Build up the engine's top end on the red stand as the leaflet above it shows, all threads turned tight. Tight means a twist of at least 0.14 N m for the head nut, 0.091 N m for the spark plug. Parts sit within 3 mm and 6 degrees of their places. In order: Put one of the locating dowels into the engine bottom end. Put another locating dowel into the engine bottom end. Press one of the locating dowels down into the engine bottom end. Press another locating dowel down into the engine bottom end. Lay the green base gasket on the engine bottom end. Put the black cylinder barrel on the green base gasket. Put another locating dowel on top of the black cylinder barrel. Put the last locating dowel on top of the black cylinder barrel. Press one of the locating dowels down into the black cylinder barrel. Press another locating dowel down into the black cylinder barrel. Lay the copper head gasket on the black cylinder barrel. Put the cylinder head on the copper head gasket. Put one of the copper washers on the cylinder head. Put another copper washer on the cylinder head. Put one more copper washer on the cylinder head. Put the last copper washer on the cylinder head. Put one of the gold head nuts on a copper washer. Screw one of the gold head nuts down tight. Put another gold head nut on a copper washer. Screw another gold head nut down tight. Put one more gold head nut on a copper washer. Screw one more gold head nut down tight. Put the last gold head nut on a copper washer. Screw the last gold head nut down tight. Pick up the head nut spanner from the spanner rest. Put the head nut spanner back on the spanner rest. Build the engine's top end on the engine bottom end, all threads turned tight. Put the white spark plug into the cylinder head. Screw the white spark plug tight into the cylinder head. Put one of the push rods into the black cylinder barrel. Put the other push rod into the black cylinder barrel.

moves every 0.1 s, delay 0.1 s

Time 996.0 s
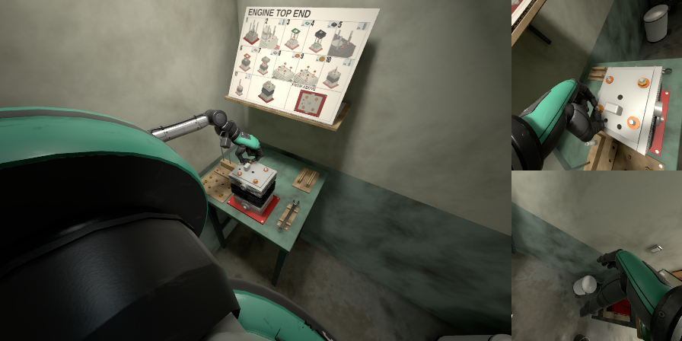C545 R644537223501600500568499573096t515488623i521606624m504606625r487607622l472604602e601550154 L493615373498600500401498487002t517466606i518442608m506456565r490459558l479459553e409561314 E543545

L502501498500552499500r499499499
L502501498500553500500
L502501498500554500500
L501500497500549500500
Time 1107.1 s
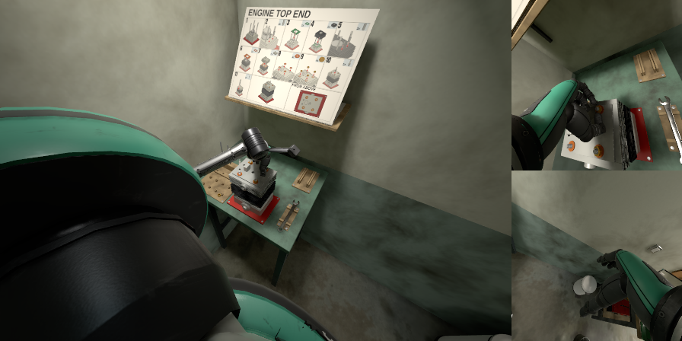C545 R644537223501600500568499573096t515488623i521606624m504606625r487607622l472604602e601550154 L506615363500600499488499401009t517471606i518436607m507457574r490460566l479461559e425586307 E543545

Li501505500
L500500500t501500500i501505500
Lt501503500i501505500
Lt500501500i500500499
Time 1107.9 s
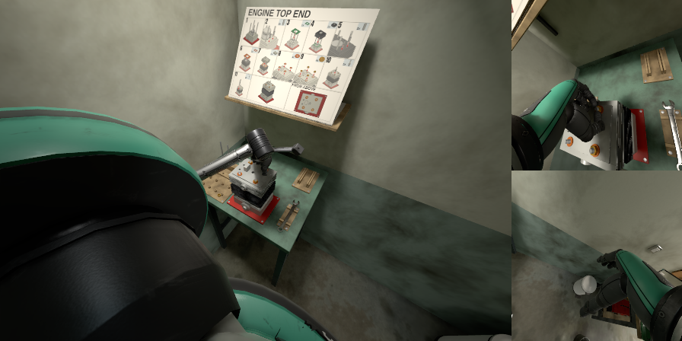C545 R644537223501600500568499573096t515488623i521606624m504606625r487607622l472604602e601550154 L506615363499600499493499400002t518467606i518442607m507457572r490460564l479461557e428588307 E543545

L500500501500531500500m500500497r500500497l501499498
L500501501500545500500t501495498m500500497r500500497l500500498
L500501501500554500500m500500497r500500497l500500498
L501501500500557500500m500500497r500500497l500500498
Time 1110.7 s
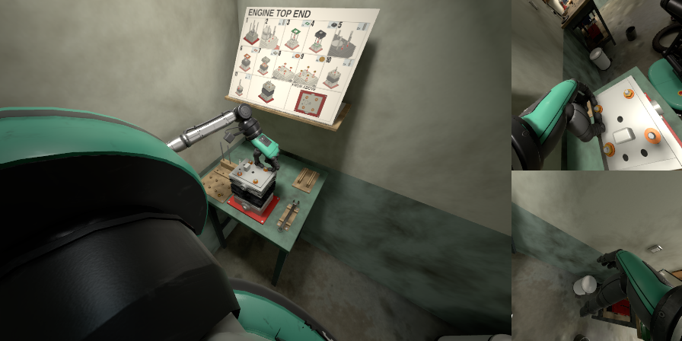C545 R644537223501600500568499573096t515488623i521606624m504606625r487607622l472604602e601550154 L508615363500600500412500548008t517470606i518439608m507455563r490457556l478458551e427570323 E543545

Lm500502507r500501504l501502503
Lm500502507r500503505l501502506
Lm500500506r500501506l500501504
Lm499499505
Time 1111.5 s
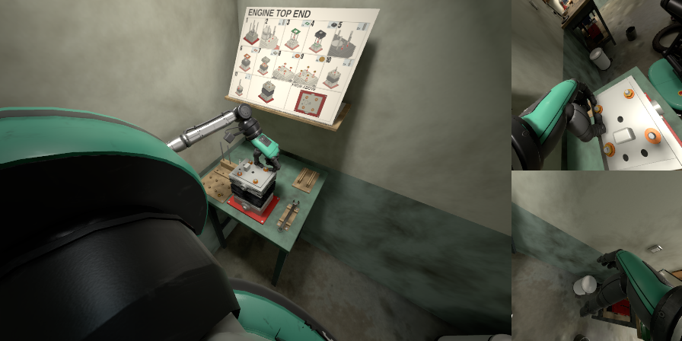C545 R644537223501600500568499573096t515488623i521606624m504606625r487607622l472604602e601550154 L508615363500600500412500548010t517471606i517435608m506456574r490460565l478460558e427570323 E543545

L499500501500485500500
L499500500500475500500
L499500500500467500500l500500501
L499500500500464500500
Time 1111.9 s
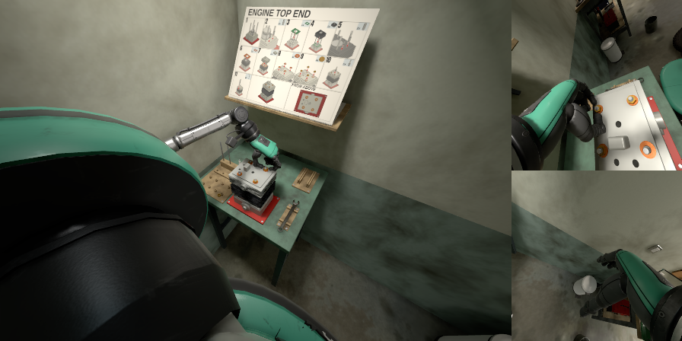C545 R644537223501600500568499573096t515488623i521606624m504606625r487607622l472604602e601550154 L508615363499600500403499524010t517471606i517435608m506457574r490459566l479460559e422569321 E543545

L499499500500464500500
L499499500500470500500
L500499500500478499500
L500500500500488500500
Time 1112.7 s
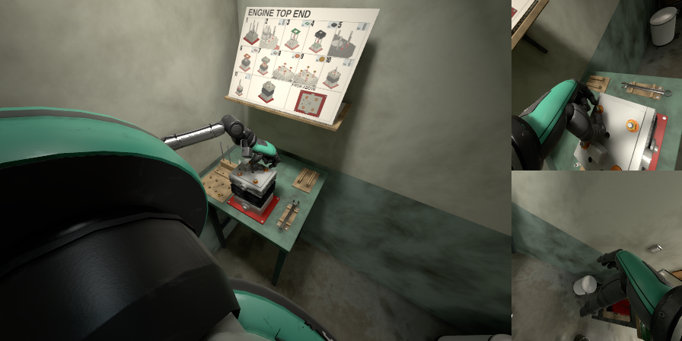C545 R644537223501600500568499573096t515488623i521606624m504606625r487607622l472604602e601550154 L507615363499600500404499472010t517471606i517435608m506457574r490459566l479460560e412565315 E543545

Le504515494
L500500500e508526489
Le512531487
Le514531486
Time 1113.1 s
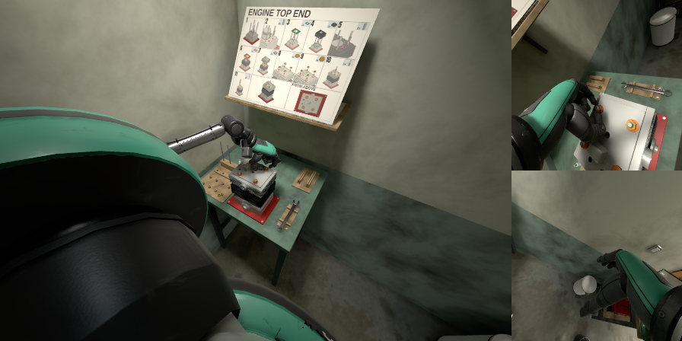C545 R644537223501600500568499573096t515488623i521606624m504606625r487607622l472604602e601550154 L507615363500600500404499472010t517471606i517435608m506457574r490459566l479460560e414570313 E543545

Le516530486
Le514522490
hold
hold
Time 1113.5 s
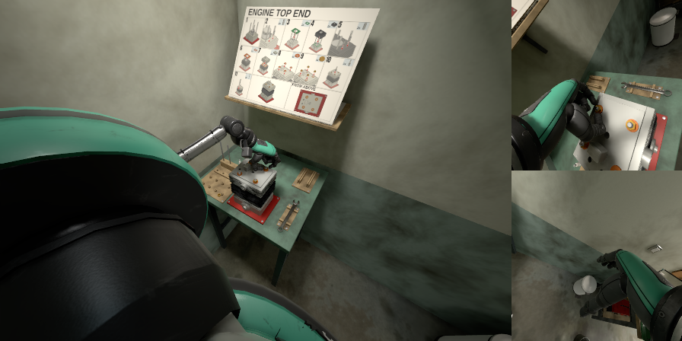C545 R644537223501600500568499573096t515488623i521606624m504606625r487607622l472604602e601550154 L507615363500600500404500472010t517471606i517435608m506457574r490459566l479460560e420582308 E543545

hold
L499500500500490500500
L499500500500479500500
L499500499500466500500
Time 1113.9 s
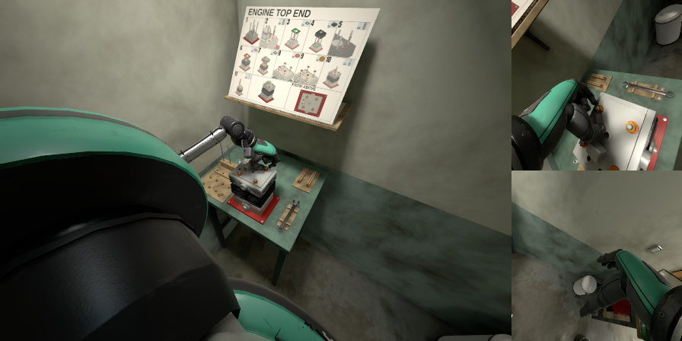C545 R644537223501600500568499573096t515488623i521606624m504606625r487607622l472604602e601550154 L507615363499600500407499464010t517471606i517435608m506457574r490459566l479460560e420582307 E543545

L499500499500457501500e510519483
L499500498500452500500
L500499498500450500500
L500499499500450500500
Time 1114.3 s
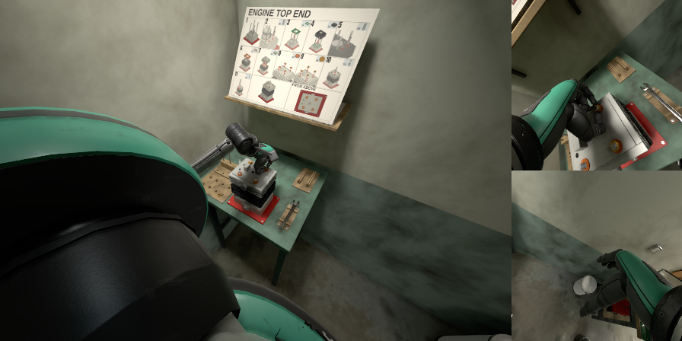C545 R644537223501600500568499573096t515488623i521606624m504606625r487607622l472604602e601550154 L506615363500600499444499417010t517471606i517435608m506457574r490459566l479460560e423589301 E543545

L500499499500452501500
L500499499500460501500
L501499499501470501500t500498501i500503500
L500500499500484501500t501495501i501505500
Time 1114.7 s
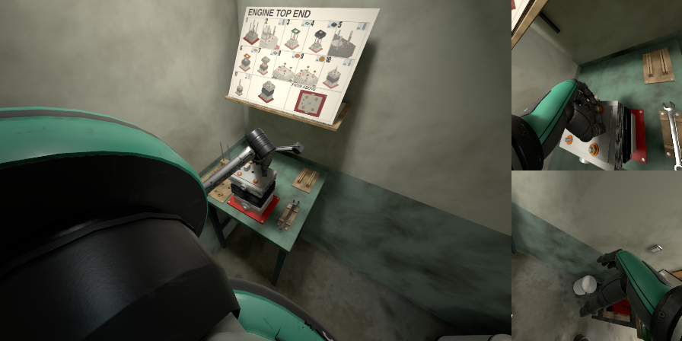C545 R644537223501600500568499573096t515488623i521606624m504606625r487607622l472604602e601550154 L506615363500600499503499400010t517471606i517435608m506457574r490459566l479460560e437597298 E543545

L500500500500494501500i501506499
Lt500497500i501506500
L500500500i501505500
Lt500503499i500503500
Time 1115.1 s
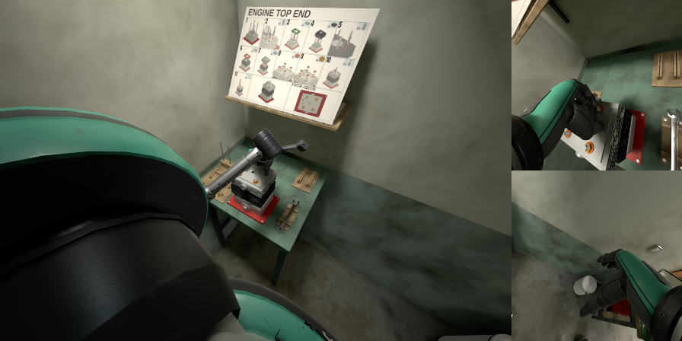C545 R644537223501600500568499573096t515488623i521606624m504606625r487607622l472604602e601550154 L506615363499600500512500401002t518467607i519442609m506457574r490459566l479460560e441599299 E543545

Lt500500498i500502498
Lt500497498i500504497m500500497r500500497l500500498
L500500499500502500500t501495498i501505497l501500497
L500500500500511500500i501505497m500500497r500500497
L500500500500523500500t500495498i501507497m500500497r500500497l501499498
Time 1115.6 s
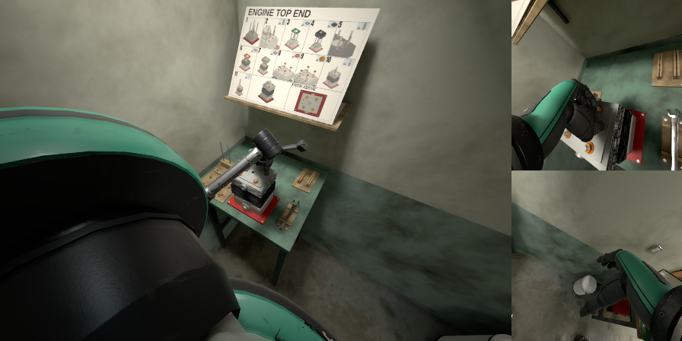C545 R644537223501600500568499573096t515488623i521606624m504606625r487607622l472604602e601550154 L506615363499600500511500401002t518466606i518443608m506456572r490459564l479460558e441598299 E543545

L500500501500537500500m500500497r500500497l500500498
L500501501499548500500m500500497r500500497l500500498
L500501501500553500500m500500497r500500497l500500498
L501501501500555500500
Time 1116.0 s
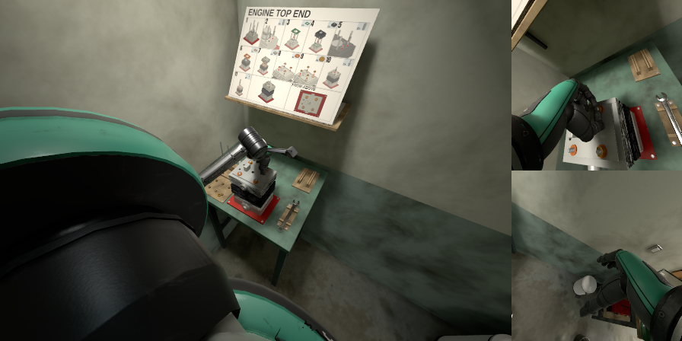C545 R644537223501600500568499573096t515488623i521606624m504606625r487607622l472604602e601550154 L507615363499600499465499406002t518466606i518443608m506456568r490460561l479460555e429594299 E543545

L501501501500555499500m500500497r500499497l500499498
L501501500500555499500
L501501500500555499500e499480525
L501501500500555500500m500499498r499499499l500499498
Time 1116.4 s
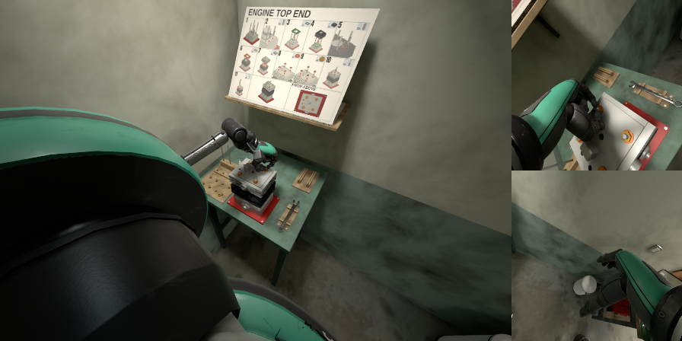C545 R644537223501600500568499573096t515488623i521606624m504606625r487607622l472604602e601550154 L507615363499600500410499457002t518466606i518442608m506456565r490459557l478459553e419582307 E543545

L501501500499555500500
L501501500499555500500
L500501499500555499500r500499499
L500500499500553499500
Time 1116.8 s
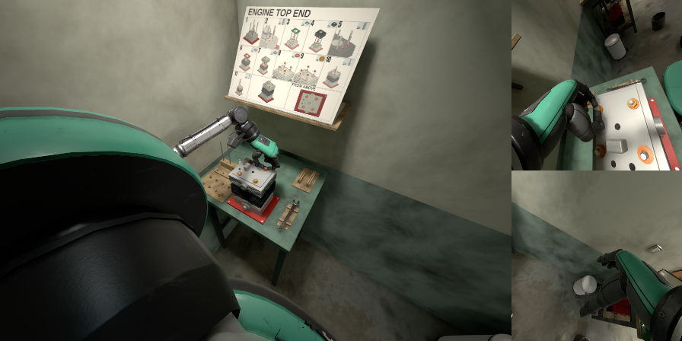C545 R644536223501600500568499573096t515488623i521606624m504606625r487607622l472604602e601550154 L508615363499600500405499533002t518466606i518442608m506455563r490458556l478458551e427576319 E543545

L500500499500544500500
L500500500499533500500
L499500500500518500500
hold
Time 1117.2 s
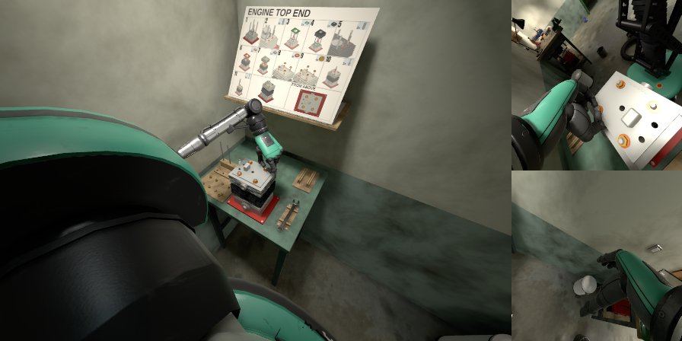C545 R644537223501600500568499573096t515488623i521606624m504606625r487607622l472604602e601550154 L508614363500600500443500582002t518466606i518442608m506455563r490457556l478458551e440574327 E543545

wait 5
Lt500498499i501504498
Lt501500500i500501500
Lt500501500i500499500
Lt500502500i500498500
Lt500503500i500498500
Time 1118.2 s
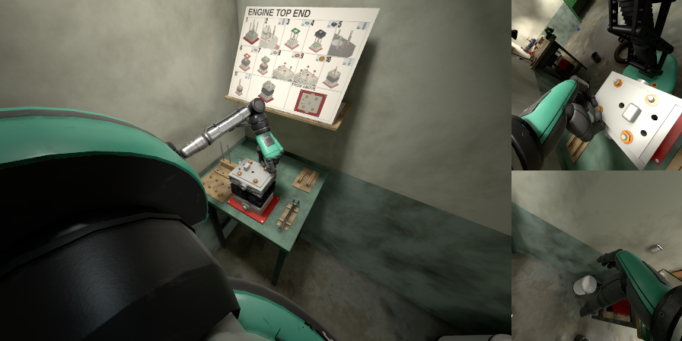C545 R644536223501600500568499573096t515488623i521606624m504606625r487607622l472604602e601550154 L508614363500600500447500585003t518466606i518441609m506455563r490457556l478458551e442574328 E543545

Lt500503500i500497500
Lt499503500i499494499m500501504r500500503l500501503
Lm500502507r500501504
Li500498499m500502507r500502507l501502506
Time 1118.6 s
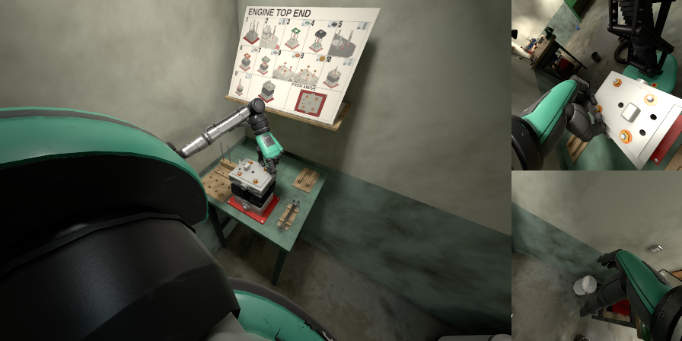C545 R644536223501600500568499573096t515488623i521606624m504606625r487607622l472604602e601550154 L508615363500600500447500585009t518470606i518436608m506456565r490458557l478459552e442574327 E543545

Lm500500506l500501503
L500500500500495500500i500501500m500499504r500500503l500500503
L500500501500485500500m500499503r500500502l500500502
L499500501500472500500r500500502
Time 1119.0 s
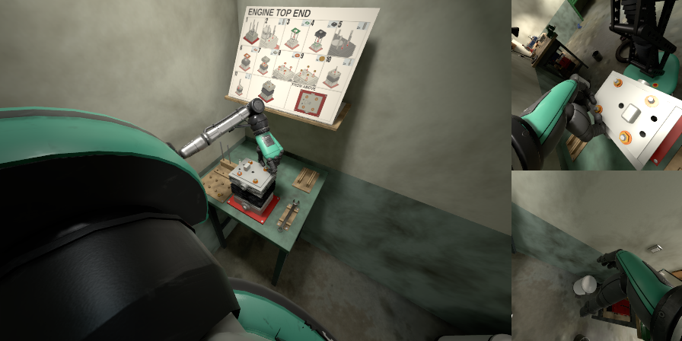C545 R644536223501600500568499573096t515488623i521606624m504606625r487607622l472604602e601550154 L508615363500600500443500582010t517471606i518435608m506457573r490459563l478460557e441574327 E543545

L499500501500459500500r500500502l501500501e468506481
L498500500500452500500r500500502l501500501
L498500500500449500500
L499500500500448500500e467504472
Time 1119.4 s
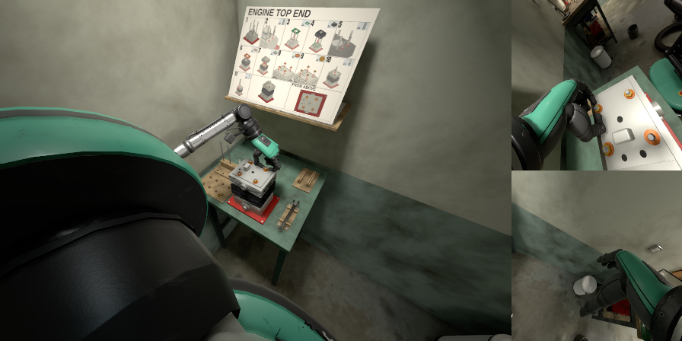C545 R644537223501600500568499573096t515488623i521606624m504606625r487607622l472604602e601550154 L508615363499600500407499538010t517471606i518435608m506457574r490459566l479460559e430576321 E543545

L499500500500448499500l500501501
L499500500500448499500e482510473
L499500499500449500500
L499500499500448500500e502520479
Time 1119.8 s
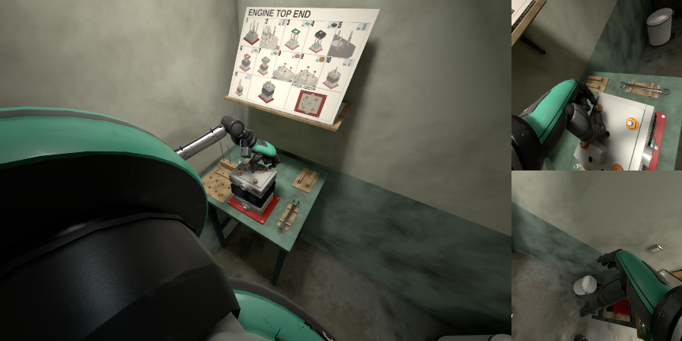C545 R644537223501600500568499573096t515488623i521606624m504606625r487607622l472604602e601550154 L507615363499600499406499466010t517471606i518435608m506457574r490459566l479461560e418578310 E543545

L499500500500448500500
L499500500500453500500
L500499499501463501500
L500500499500476501500t500495500i500505500
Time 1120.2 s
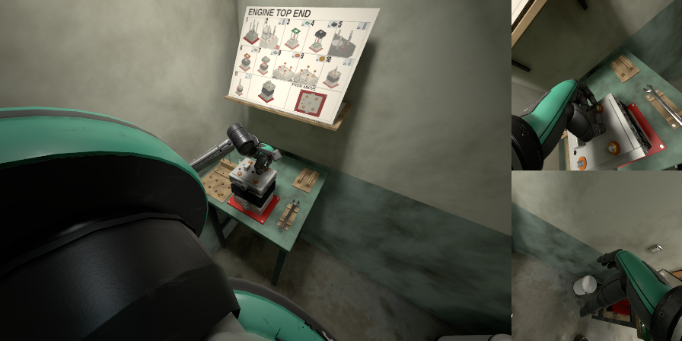C545 R644536223501600500568499573096t515488623i521606624m504606625r487607622l472604602e601550154 L506615363500600500449500414010t517471606i518435608m506457574r490459566l479461560e421587302 E543545

L500501500500489501500
Li501505500
L500500500i501505500
Lt500503500i500505500
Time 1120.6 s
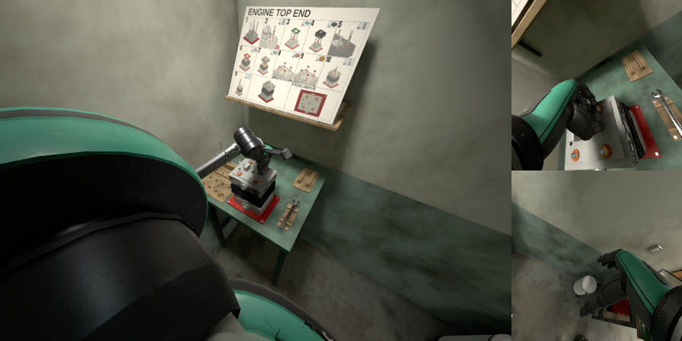C545 R644536223501600500568499573096t515488623i521606624m504606625r487607622l472604602e601550154 L506615363499600500462500407003t517467606i518440608m506457574r490459566l479461560e425590302 E543545

Lt501502500i500501499
Lt501491496i502509494m500500499r500500498l500500499
Lt502480489i504517487m500500497r500500497l501500497
Lt503475484i505523482r500500497
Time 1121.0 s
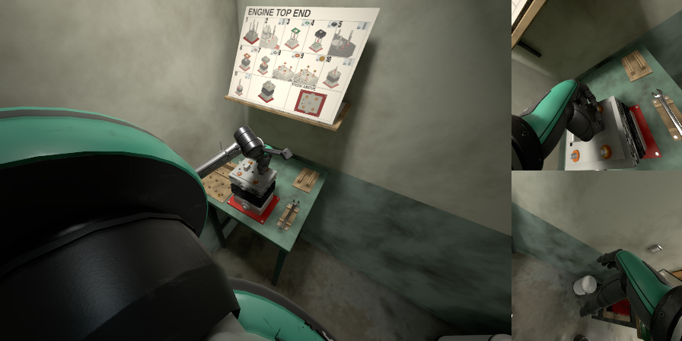C545 R644536223501600500568499573096t515488623i521606624m504606625r487607622l472604602e601550154 L506615363499600500462499407002t518467606i519443607m506457573r490459565l478461559e425590302 E543545

Lm500500497r500500497l501499497
L500500500500503500500t504474483i506525481m500500497r500500497
L500501500500510500500m500500497r500500497l500500498
L500501500500517500500i506525480m500500497r500500497l500500498
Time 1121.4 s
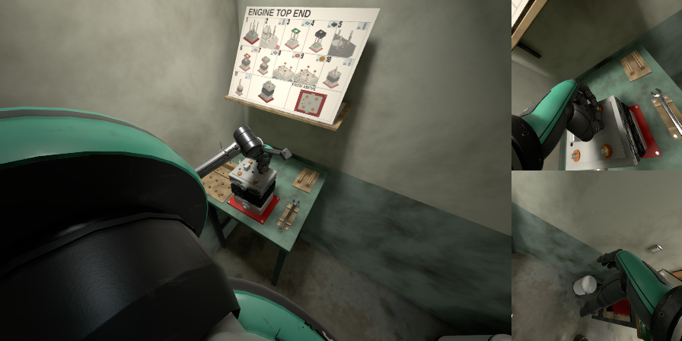C545 R644536223501600500568499573096t515488623i521606624m504606625r487607622l472604602e601550154 L507615363499600500459500409001t518465607i518442608m506456569r490459561l479460555e425590302 E543545

L500501501500524500500
L501501501500528500500t503475481m500500497r500499497l500499498
L501501501500531500500
L501501500500531500500
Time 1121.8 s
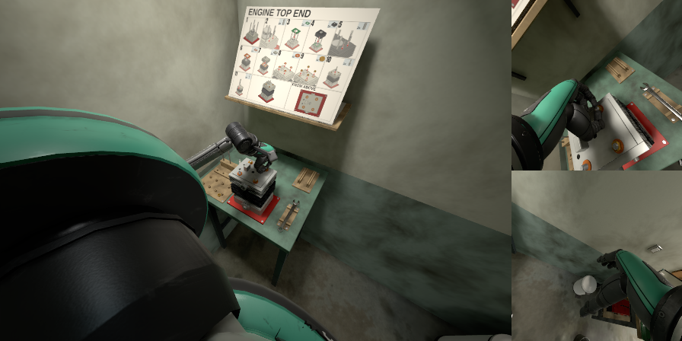C545 R644536223501600500568499573096t515488623i521606624m504606625r487607622l472604602e601550154 L507615363499600500431499428001t519465607i518442608m506456565r490459558l479460553e420585304 E543545

L502501501500529500500m500499498r500499498l500499499
L502501501500526500500
L503501500500524500500
L503501500500522500500
